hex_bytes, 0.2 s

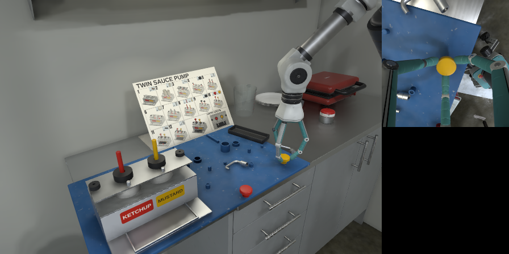R 296 479 725, 0 100 0, 30 0 -95, 31, tips 0 -20 199, 20 12 199, -19 12 199. Base. Camera 525, -2 43 90, 100 6 0

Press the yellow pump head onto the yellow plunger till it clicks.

631810700800800800E74800800800800800800800800800800800800
